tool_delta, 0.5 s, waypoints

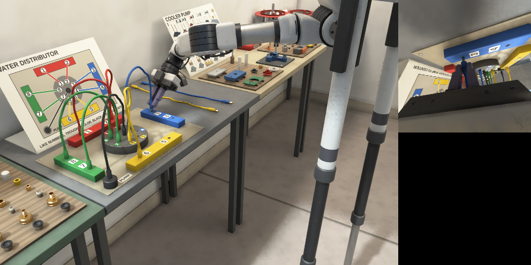R -180 579 1322, -45 71 -54, 77 0 -64, 13. Base. Camera 641, -1 47 88, 100 2 0

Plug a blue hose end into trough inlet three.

R505500506501500499488 B499500500
